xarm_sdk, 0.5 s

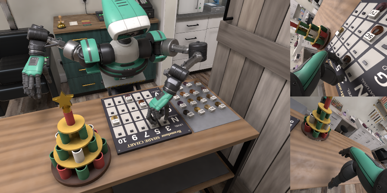R 366 -436 1024, 1 -1 -100, 92 -38 1, 96, tips 15 -12 123, 21 106 124, 4 106 125, -13 107 122, -28 104 102. L 611 7 911, 21 11 -97, 5 99 12, 36, tips 14 -21 124, 23 -71 124, 7 -73 126, -10 -40 63, -22 -39 59. Base. Camera 1183 -271 1503, -75 28 -60, 35 94 0
right.set_servo_cartesian([365.8, -436.3, 1024.2, 179.3, 0.1, 67.5])
right.set_gripper_position(850)
right.move_thumb(15.0, -12.0, 123.1)
right.move_index(21.1, 105.6, 124.2)
right.move_middle(4.0, 106.3, 125.3)
right.move_ring(-12.5, 106.7, 121.6)
right.move_little(-28.2, 104.4, 102.2)
left.set_servo_cartesian([610.9, 6.6, 910.6, 173.0, 11.7, 175.4])
left.set_gripper_position(319)
left.move_thumb(14.5, -20.8, 124.2)
left.move_index(23.4, -70.7, 124.4)
left.move_middle(6.6, -73.0, 125.6)
left.move_ring(-9.9, -40.2, 63.5)
left.move_little(-21.6, -39.5, 58.6)
base.move(0.0, 0.0, 0.0)

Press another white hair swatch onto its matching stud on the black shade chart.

right.set_servo_cartesian([367.2, -435.9, 1023.6, 179.4, 0.1, 67.5])
left.set_servo_cartesian([611.7, 8.4, 884.3, 172.5, 11.4, 175.4])
left.set_gripper_position(343)
left.move_thumb(14.1, -20.5, 124.2)
left.move_index(24.7, -76.4, 126.5)
left.move_middle(6.6, -73.6, 125.6)
left.move_ring(-9.9, -40.2, 65.5)
left.move_little(-21.3, -39.4, 59.2)
